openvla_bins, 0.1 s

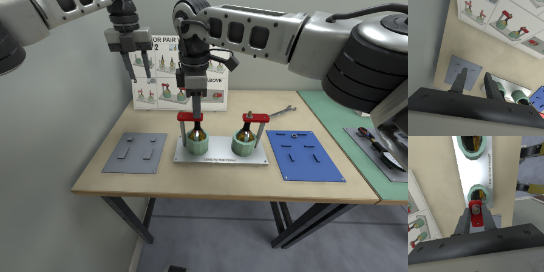R -21 -72 449, 0 72 69, 8 69 -72, 25. L -202 -197 504, 0 72 69, 99 -10 10, 39. Base. Head 8 44. Camera 421, 0 -72 -70

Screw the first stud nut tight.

128 128 128 128 97 98 58 128 128 128 128 128 128 90 128 128 128 128 128
